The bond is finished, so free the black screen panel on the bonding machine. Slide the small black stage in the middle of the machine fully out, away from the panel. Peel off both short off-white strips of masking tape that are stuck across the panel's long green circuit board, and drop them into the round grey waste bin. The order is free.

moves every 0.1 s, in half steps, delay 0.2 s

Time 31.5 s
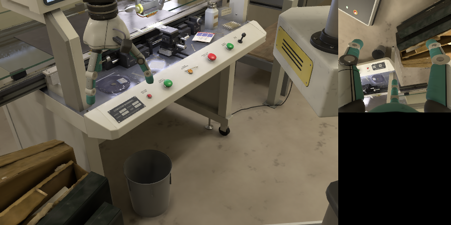C536 R467600415500600501400500495142t500418647i571541647m429541647e492538412

hold
R501500506t500504500i497498500m503498500
R504500513502500500500t500507500i494497500m506497500
R508500529504500503500t500510500i492495500m508495500
R511500548506500503500t500510500i491495500m509495500
R518500571507500505500t500508500i491495500m509495500
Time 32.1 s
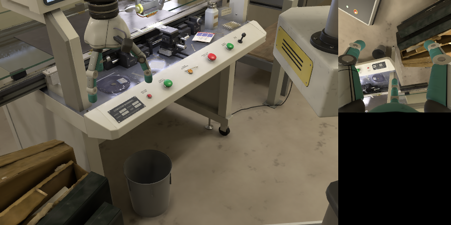C536 R467600417500600501400500495136t500424647i566538647m434538647e492538413

R524498590509500505500t500506500i491495500m509495500
R528498603509500505500t500505500i491495500m509495500
R527498611511500506500t500506500i491495500m509495500
R526496613511500506500t500507500i491495500m509495500
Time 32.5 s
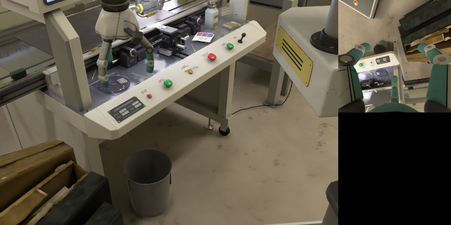C536 R471600432496600506400497495112t500435647i555532647m445532647e497538422

R527496611513500508500t500507500i491494500m509494500
R529496611513502508500t500508500i490494500m509494500
R529496611513502508500t500508500i490494500m510494500
R528494613513500506500t500508500i490495500m510495500
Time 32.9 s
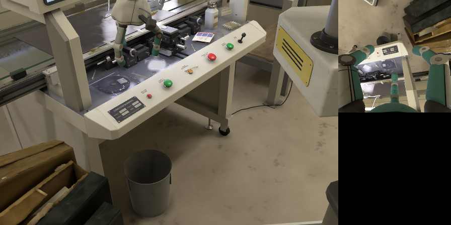C536 R476599454492599514400493494089t500443647i544525647m456525647e504538436

R528494613513500506500t500508500i495497500m505498500
R528492613511500506500t500508500i495497500m505497500
R526492613511500506500t500509500
R526492613513500506500t500505499
